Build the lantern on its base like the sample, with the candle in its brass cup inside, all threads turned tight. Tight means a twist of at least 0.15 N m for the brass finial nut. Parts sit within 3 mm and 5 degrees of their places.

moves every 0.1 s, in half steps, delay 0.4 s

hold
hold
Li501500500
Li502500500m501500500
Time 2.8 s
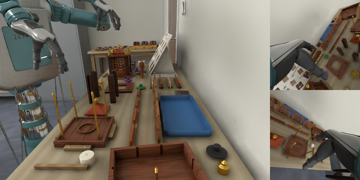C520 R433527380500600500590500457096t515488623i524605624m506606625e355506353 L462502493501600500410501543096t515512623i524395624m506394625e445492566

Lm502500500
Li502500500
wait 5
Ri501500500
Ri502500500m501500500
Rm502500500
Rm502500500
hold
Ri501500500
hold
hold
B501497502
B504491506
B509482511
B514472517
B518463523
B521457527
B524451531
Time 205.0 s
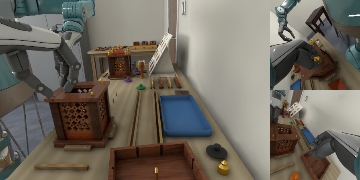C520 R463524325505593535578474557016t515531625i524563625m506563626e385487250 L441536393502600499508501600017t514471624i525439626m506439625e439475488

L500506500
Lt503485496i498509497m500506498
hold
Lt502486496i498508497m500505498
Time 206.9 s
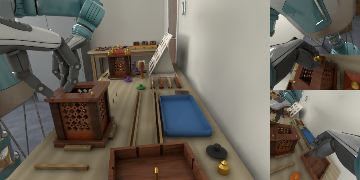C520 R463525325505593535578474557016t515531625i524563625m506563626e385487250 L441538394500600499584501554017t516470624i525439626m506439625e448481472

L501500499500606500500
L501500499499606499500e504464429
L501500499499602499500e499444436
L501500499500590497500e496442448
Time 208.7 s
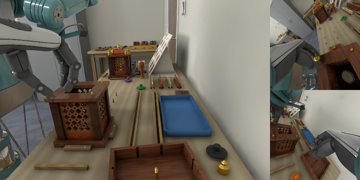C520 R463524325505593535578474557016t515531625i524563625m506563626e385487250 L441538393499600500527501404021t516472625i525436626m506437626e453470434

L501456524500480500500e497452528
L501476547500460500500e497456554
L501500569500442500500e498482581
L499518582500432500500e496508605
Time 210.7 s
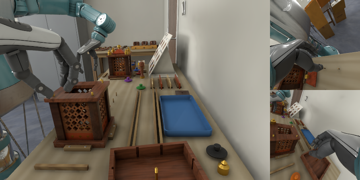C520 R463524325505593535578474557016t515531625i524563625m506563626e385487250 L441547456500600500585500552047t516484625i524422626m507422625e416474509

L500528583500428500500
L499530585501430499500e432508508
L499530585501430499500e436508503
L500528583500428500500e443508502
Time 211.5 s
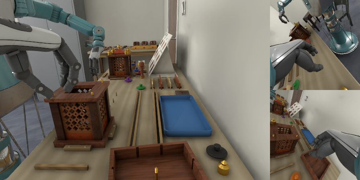C520 R463525325505593535578474557016t515531625i524563625m506563626e385487250 L441559491500600499498501600047t516484625i524422626m507422625e383478519

L500514542501464499500
L501508524500480500500
L501504510500490500500
hold
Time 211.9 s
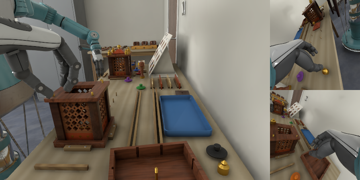C520 R463524325505593535578474557016t515531625i524563625m506563626e385487250 L441565508500600499450500587047t516484625i524422626m507422625e374479519

hold
L500520503t500495500i500504500m500503500
L500542506t500493500i500506500m500505500
L501554504i500506500m500505500
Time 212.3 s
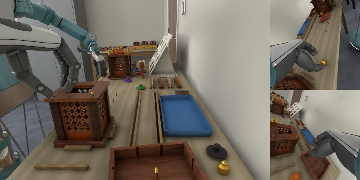C520 R463524325505593535578474557016t515531625i524563625m506563626e385487250 L441567514500600499435501576047t516484625i524422626m507422625e372479519

L501552501503502500500t499495500i500506500m500505500
L501534501t499500500i500502500m500502500
L500516500t500495499i499504499m500503499
Lt500499500i500501500m500502500
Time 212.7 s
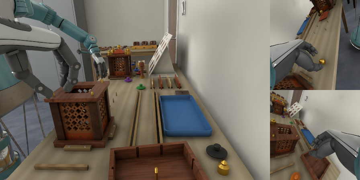C520 R463524325505593535578474557016t515531625i524563625m506563626e385487250 L441571515500600499435501576041t516480625i524425626m506424625e375480519

L500502500t500496499i500503499
Lt500493498i500504499m500504499
Lt500501500i500499500m500501500
Li500498500
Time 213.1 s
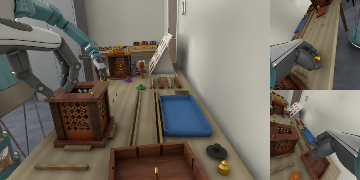C520 R463524325505593535578474557016t515531625i524563625m506563626e385487250 L441579515500600500435500576032t515476625i524430626m506429625e382480519

Lt500499501i500503501m500504501
L500502500i500504500e504494501
Li500504500m500505500e508494500
Lt500496500i500506500m500506500
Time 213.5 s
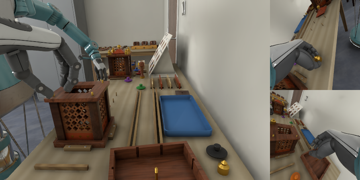C520 R463524325505593535578474557016t515531625i524563625m506563626e385487250 L441579515500600500435500576025t515472624i524433625m506432625e382480519

Lt500497499i500502499m500502499
Lt501490497i499505498m500504498
Lt502483494i498507497m499506496
Lt502482495i498508498
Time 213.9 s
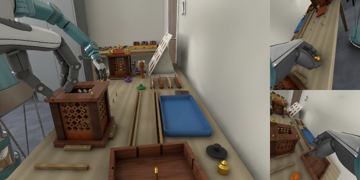C520 R463524325505593535578474557016t515531625i524563625m506563626e385487250 L441579515500600500435500576021t515471624i524435625m506436625e383479519

L500488500i499509498m500507497
L500468500t501484495
L500452500i499510497
L499446499
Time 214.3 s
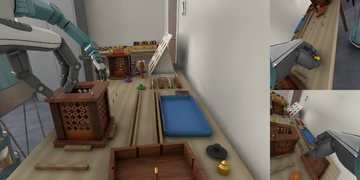C520 R463525325505593535578474557016t515531625i524563625m506563626e385487250 L441579515500600500435500576017t516469624i524436625m506438624e383479519

L500454500
L500472500
L500490500
L500498500
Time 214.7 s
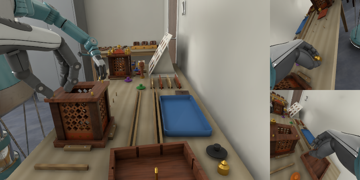C520 R463524325505593535578474557016t515531625i524563625m506563626e385487250 L441572515500600501435500576017t516469624i524436625m507438625e378479519

hold
hold
L513494485500496500500
L526488466500492500500
L542478440500488500500
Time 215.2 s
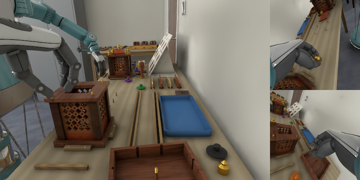C520 R463524325505593535578474557016t515531625i524563625m506563626e385487250 L441567515500600501435500576017t515469624i524436625m507438625e373478519

L555472419500484500500
L559468406500482500500
L558468402497480500500
L553466400497478500500
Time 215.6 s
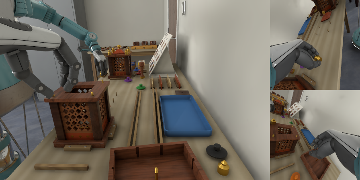C520 R463524325505593535578474557016t515531625i524563625m506563626e385487250 L445566511500600501433499574017t515469624i524436625m507438625e374477519

L551466397500478500500
L546466396500480500500
L544466396499480499500
L537466394499478499500
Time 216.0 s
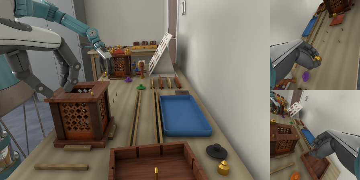C520 R463524325505593535578474557016t515531625i524563625m506563626e385487250 L457559491500600500424500564017t515469624i524436625m507438625e378476519

L534464391500478500500
L530464390500478500500
L524464390499478499500
L518466390499478499500
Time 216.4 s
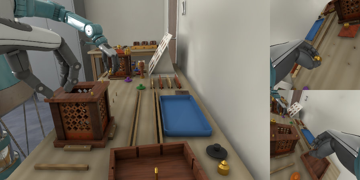C520 R463524325505593535578474557016t515531625i524563625m506563626e385487250 L466552469500600500415500553017t515469624i524436625m507438625e388476518

L514466388499478499500e602508450
L508466386500480500500
L503466385500480500500
L498466387500480500500
